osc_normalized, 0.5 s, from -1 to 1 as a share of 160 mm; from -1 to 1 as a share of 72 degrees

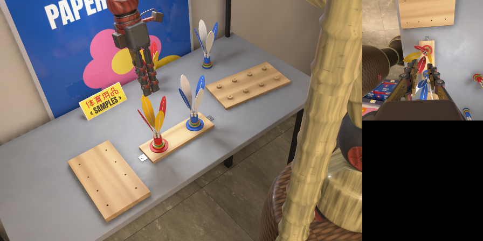R 527 300 232, -22 -7 -97, 94 27 -23, 24. Base. Camera -275 441 873, 69 -20 -70, -34 -94 -7

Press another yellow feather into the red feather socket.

[-0.284, -0.196, 0.279, 0.025, -0.097, 0.006, -0.35, 0.000, 0.000, 0.000]
